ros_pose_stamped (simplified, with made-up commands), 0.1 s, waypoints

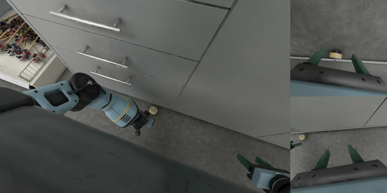R 413 -360 334, 50 8 -86, 16 -99 0, 58. L 504 77 68, 38 -9 -92, 24 97 0, 85. Head 20 66. Camera 301 20 867, 38 14 -91, 34 -94 0
right_pose: {position: {x: 0.4134, y: -0.3602, z: 0.3335}, orientation: {x: -0.961, y: -0.080, z: -0.264, w: 0.020}}
right_gripper: {position: 0.0581}
left_pose: {position: {x: 0.5041, y: 0.0774, z: 0.0676}, orientation: {x: 0.119, y: 0.973, z: -0.023, w: 0.198}}
left_gripper: {position: 0.0851}
head: {pan: 0.347, tilt: 1.153}

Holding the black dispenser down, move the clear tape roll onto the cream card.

right_pose: {position: {x: 0.4134, y: -0.3605, z: 0.3333}, orientation: {x: -0.960, y: -0.085, z: -0.265, w: 0.017}}
left_pose: {position: {x: 0.5149, y: 0.0733, z: 0.0623}, orientation: {x: 0.143, y: 0.968, z: -0.023, w: 0.205}}
head: {pan: 0.347, tilt: 1.152}
